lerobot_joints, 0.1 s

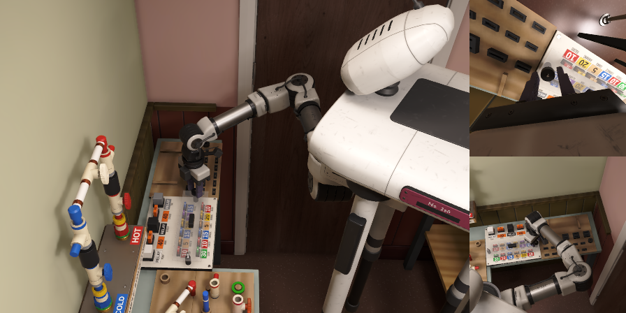R joints 54 96 -102 116 -89 77 167, 677 26 59, 0 1 -100, -96 27 0, 36. Torso joints 619. Base. Camera -33 845 1156, 42 -62 -66, -82 -57 1
{"j1.pos": 53.6, "j2.pos": 96.5, "j3.pos": -101.5, "j4.pos": 116.3, "j5.pos": -89.1, "j6.pos": 76.5, "j7.pos": 167.3, "grip.pos": 32, "t1.pos": 619.3, "forward.pos": 0.0, "left.pos": 0.0, "turn_left.pos": 0.0}

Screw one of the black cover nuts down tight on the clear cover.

{"j1.pos": 53.7, "j2.pos": 95.9, "j3.pos": -101.2, "j4.pos": 116.2, "j5.pos": -89.3, "j6.pos": 77.1, "j7.pos": 159.2, "grip.pos": 32, "t1.pos": 619.1, "forward.pos": 0.0, "left.pos": 0.1, "turn_left.pos": 0.0}
